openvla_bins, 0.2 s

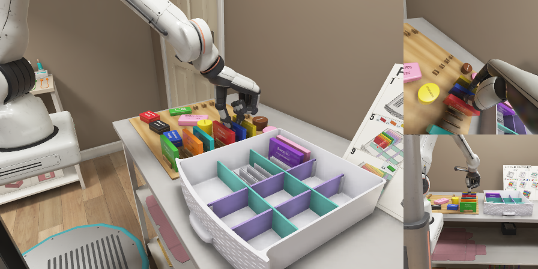R 99 -36 786, 6 88 46, 88 -27 39, 0, tips 21 50 176, 23 81 178, 9 62 104, -14 57 93, -30 55 84. Base. Camera 406, -5 -89 -45

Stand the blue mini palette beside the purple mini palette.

128 125 126 128 128 128 0 128 131 127 128 126 127 128 128 126 128 128 127 128 128 127 128 128 128
